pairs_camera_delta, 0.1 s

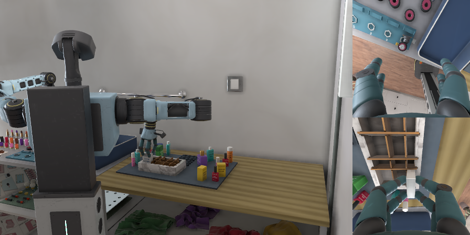R -145 181 1611, -10 97 24, -42 18 -89, 13, tips 19 -15 130, 19 14 130, -19 14 130, -19 -15 130. L -676 9 1728, 2 98 20, 100 -2 -1, 112, tips 19 66 131, 19 -66 131, -19 -66 131, -19 66 131. Base. Camera 599, -2 -98 -20

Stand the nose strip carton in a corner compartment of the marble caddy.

R: position x=+0 y=+0 z=+1 rotation rx=+0.1 ry=+0.1 rz=+0.0 grip=+3 thumb thumb_x=+0 thumb_y=-2 thumb_z=+0 index index_x=+0 index_y=+2 index_z=+0 middle middle_x=+0 middle_y=+2 middle_z=+0 ring ring_x=+0 ring_y=-2 ring_z=+0 | L: position x=+0 y=+0 z=+0 | base forward=+0 left=+0 turn_left=+0.0
